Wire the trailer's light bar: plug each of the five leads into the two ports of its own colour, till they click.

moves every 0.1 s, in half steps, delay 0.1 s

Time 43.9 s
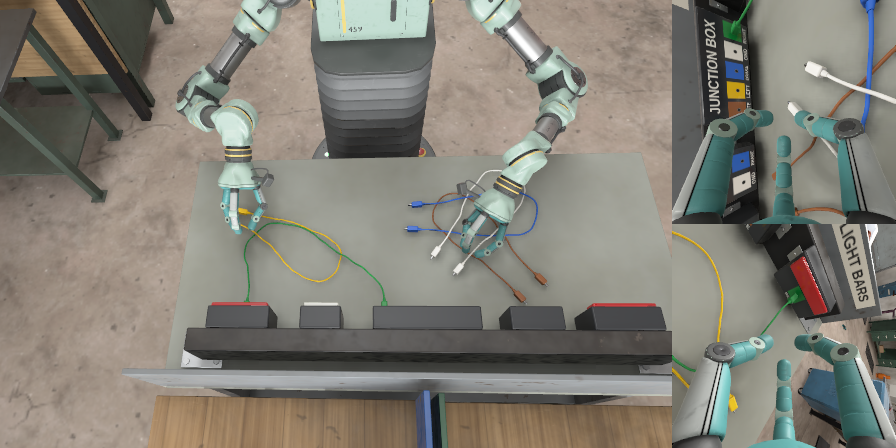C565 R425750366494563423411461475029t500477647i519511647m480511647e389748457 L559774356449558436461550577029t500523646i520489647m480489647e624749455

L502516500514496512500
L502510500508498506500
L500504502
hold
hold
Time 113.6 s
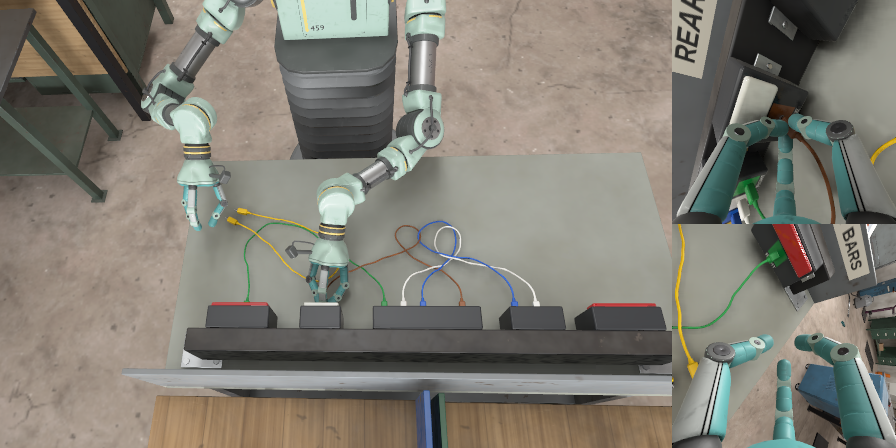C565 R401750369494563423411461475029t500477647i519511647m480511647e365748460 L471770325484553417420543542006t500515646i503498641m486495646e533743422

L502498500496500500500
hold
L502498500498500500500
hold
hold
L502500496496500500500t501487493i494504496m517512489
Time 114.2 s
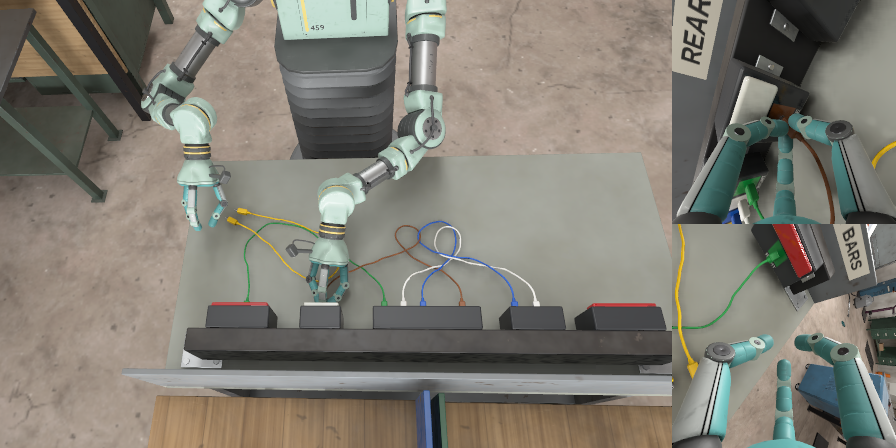C565 R401750369494563423411461475029t500477647i519511647m480511647e365748460 L471770325484552416420544542006t500515646i503498641m486494646e533744423

L502500494492500500500t501481489i488507490m523515483
L502500490488500502500m523516483
L502500488486500502500t501481490i490506492m523517483
L502500486486500502500t501481490i491505494
L502500484488500500500m524516483
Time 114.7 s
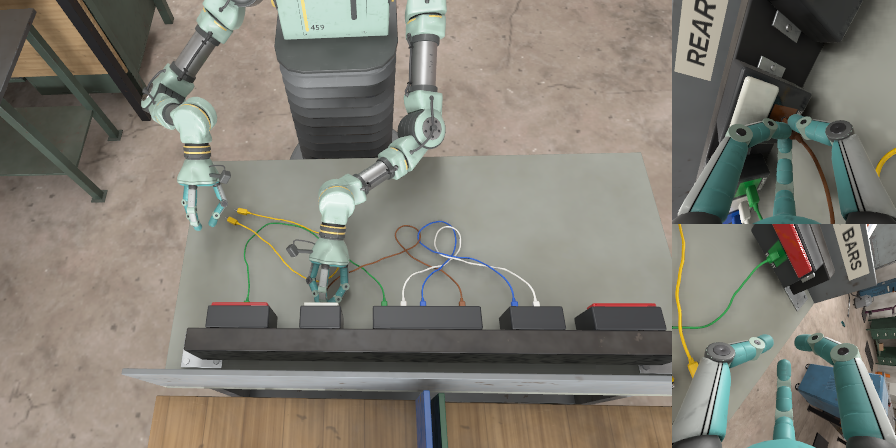C565 R401750369494563423411461475029t500477647i519511647m480511647e365748460 L471770325484547413420546539003t500514645i499501638m487494645e533745423

L502500486490500500500
hold
hold
hold
hold
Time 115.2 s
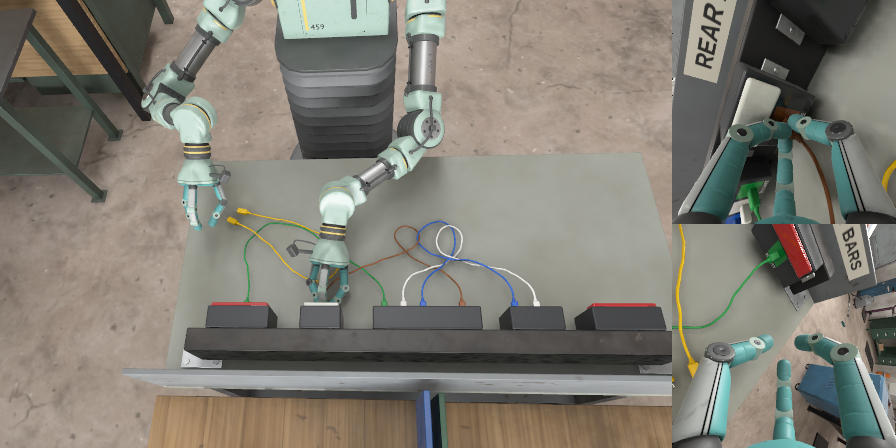C565 R401750369494563423411461475029t500477647i519511647m480511647e365748460 L471770324484543411420548537004t500514646i499501638m487494645e533746424

L504500496t500485493i496503498m520513488
L504500500t500487494i499501500m516511490
L504500504t500489495i502500501m514509492
L504500506t500491496i503499502m512508494
Lt500492497i504499503m510508495
Lt500493497i503499502m508508495
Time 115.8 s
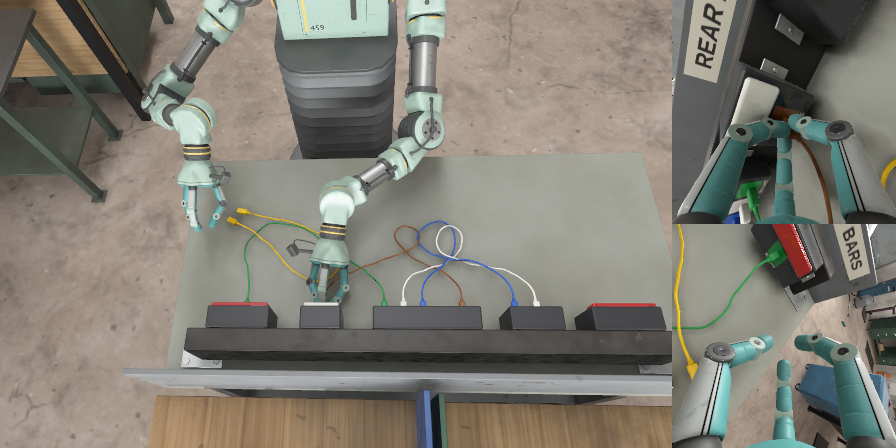C565 R401750369494563423411461475029t500477647i519511647m480511647e365748460 L471770324484542411420548537005t500514646i502500640m487493646e533747424

Li502498501m508508495
Lt500494497i501498501m508507496
Li501498501m507507496
hold
Lt500497499m504504498
L504498504t500499500i500501499m501500500
L502498506500496500500t500501500i501500500m499499500
L502500510498492502500t500503500i502499500m497499500
L499502518496486504500t500502499
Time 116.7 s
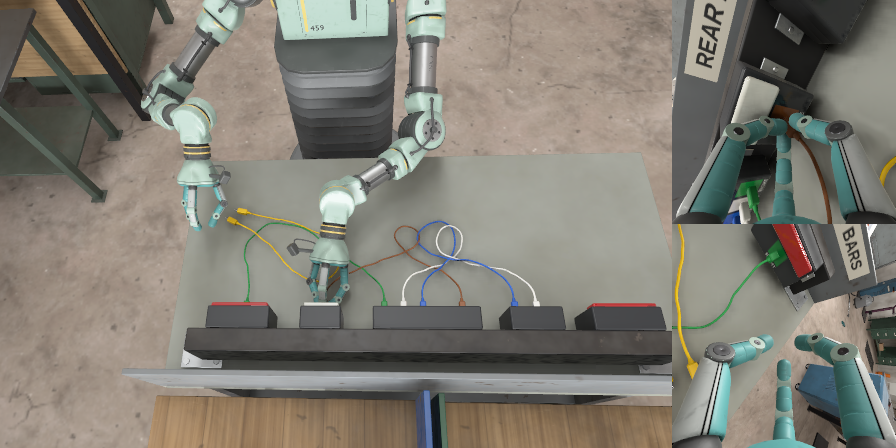C565 R401750369494563423411461475029t500477647i519511647m480511647e365748460 L471771325485542411420548536009t500517647i504498642m486492646e533748425

L499504528492480504500i502499500
L499504532492478504500m500500499
L499506530494480504500i504498502m501500500
L501502522494486504500i505497502m500499500e482516511
L502500514i506496503e490506504
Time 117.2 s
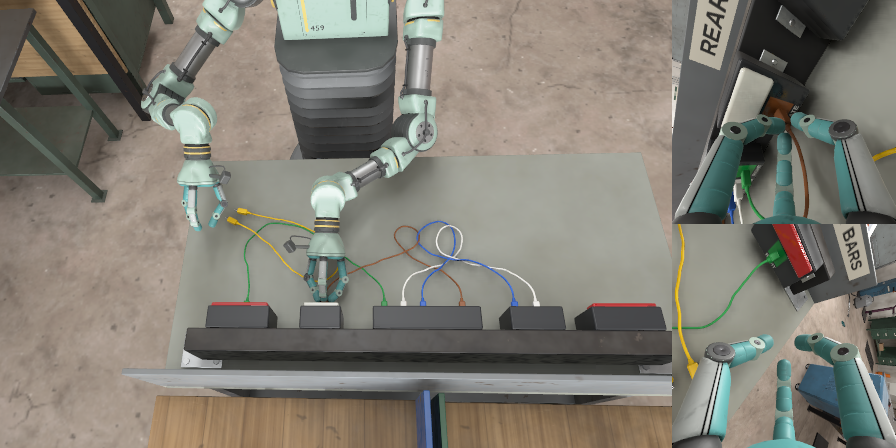C565 R401750369494563423411461475029t500477647i519511647m480511647e365748460 L471772329495538408415547524014t500518646i508496643m485492646e528754429

L502498508498496502500i506497503
Li505497503
hold
hold
hold
